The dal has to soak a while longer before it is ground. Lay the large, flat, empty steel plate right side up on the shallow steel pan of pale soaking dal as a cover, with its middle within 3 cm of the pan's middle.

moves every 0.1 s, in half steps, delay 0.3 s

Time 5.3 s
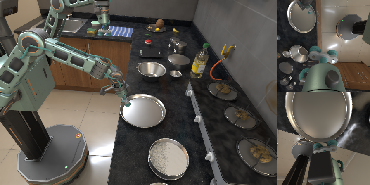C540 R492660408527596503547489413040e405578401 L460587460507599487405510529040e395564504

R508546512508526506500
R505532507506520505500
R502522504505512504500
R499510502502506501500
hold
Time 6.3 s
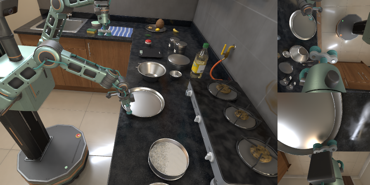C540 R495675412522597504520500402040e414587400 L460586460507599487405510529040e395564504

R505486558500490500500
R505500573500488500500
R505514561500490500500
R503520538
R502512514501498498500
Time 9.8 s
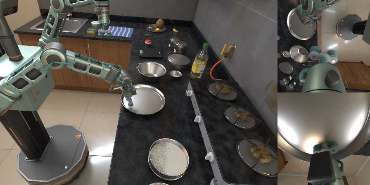C540 R498671425520598506530500405000e415589403 L460587460507599487405510529040e395563504

R529462413503512497500
R531474407501516496500
R531482404500518497500
R531488404500518497500
R531492404501520496500
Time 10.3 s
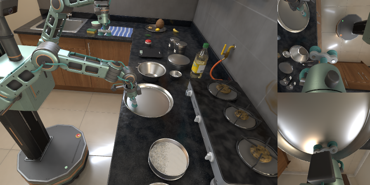C540 R504657403520598505522501402000e416586391 L460587459507599487405510529040e395563504

R532496403499520494500
R531498401499520494500
R531500401501520496500
R531502404501520496500
R532506403498520496500
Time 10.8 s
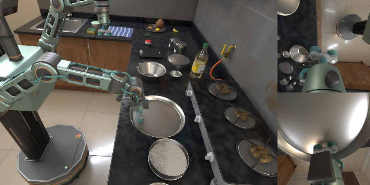C540 R513656377521598501503501400000e421593379 L460587459507599487405510529040e395563504

R531506407498518496500
R528506417499516494500
R524506432499514494500
R518504453499510494500
R514502470499506494500
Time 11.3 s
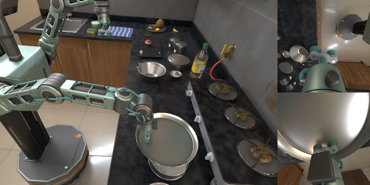C540 R520658351520598498485501401000e428610366 L460587459507599487405510529040e395563504

R508498486
hold
R504496498497500495500
R504496498
hold
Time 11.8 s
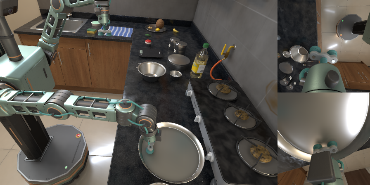C540 R522659344521598497480501402000e431621362 L460587459507599487405510529040e395563504

hold
hold
R504500501499500494500
R503504500
R503506500
R504508498
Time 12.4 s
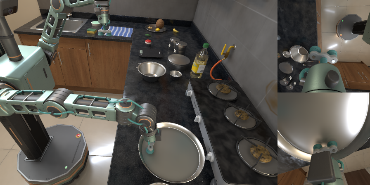C540 R523659344522597496480501402000e430618363 L460587459507599487405510529040e395563504

R503510500
R503508500
R503506500
R503508500
R504508498
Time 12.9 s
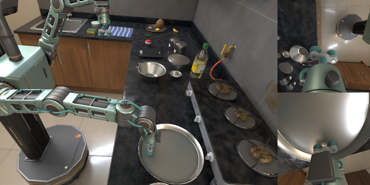C540 R523662344522597496480501402000e430617363 L460587459507599487405510529040e395563504

R504508498
R503508500
R503510500
R503508500
R503508500
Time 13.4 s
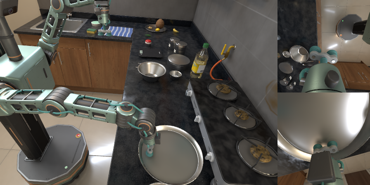C540 R523665344522597496480501402000e430618363 L460587459507599487405510529040e395563504

R503508500
R503510500
R503508500
R503508500
R501498498
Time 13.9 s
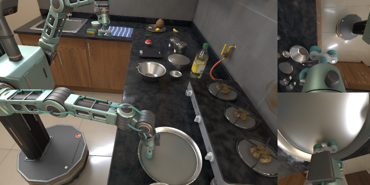C540 R523668344522597496480501402000e430618363 L460587459507599487405510529040e395563504

hold
hold
hold
hold
R503498500
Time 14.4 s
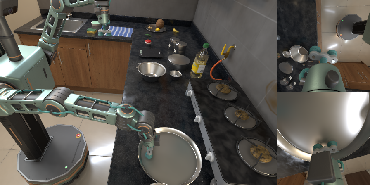C540 R522668344522597496480500402000e430618363 L460587459507599487405510529040e395563504

R503500500500500500530
R504502501
hold
R504500498
R501492498
R500480500500500497500
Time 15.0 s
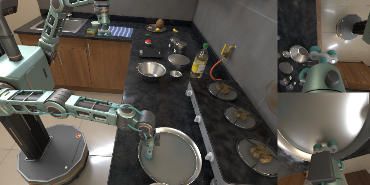C540 R523668344522598496480500402040e431620363 L460586460507599487405510529040e395563504

R493458502499500494500
R481438505499500494500
R465422508498500493500
R447418511498500493500
R430422513498500493500
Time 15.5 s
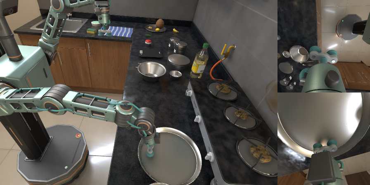C540 R521660344525597496480501402040e427609363 L460587459507599487405510529040e395563504

R421436516499500494500
R417450518498500496500
R421464516498500496500
R433478513
R451492510500500500500
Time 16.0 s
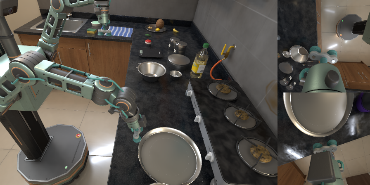C540 R503641348532595494480500402040e408578368 L460586459507599487405510529040e395563504

R473500504500500500500
R490500502
hold
R500500500
hold
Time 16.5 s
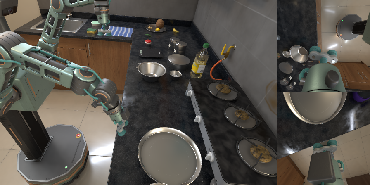C540 R491638350534594493480500402040e397569371 L460587459507599487405510529040e395563504

hold
hold
hold
hold
hold
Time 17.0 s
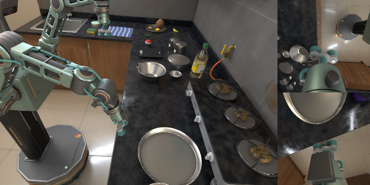C540 R491638350533594493480500402040e397569370 L460587459507599487405510529040e395563504

hold
R500500500
hold
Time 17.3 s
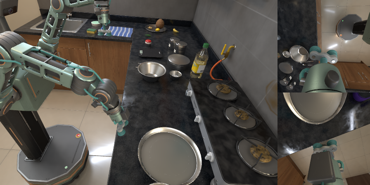C540 R491638350533594493480500402040e397569370 L460587459507599487405510529040e395563504

hold
hold
hold
hold
hold
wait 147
done
